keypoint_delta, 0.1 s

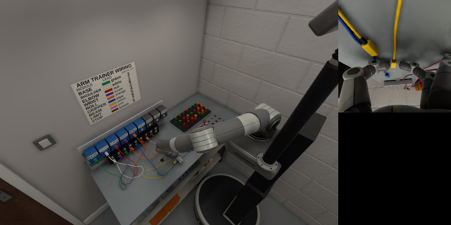R 47 1078 699, 37 86 34, -56 -8 83, 20, tips 0 -23 157, 30 123 158, 0 21 160, -30 125 157. Base. Camera 1084, -1 67 74, 100 2 0

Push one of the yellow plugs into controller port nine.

R498508499495499505503500494t500502501i500502499m500495500r500500500 B500500500
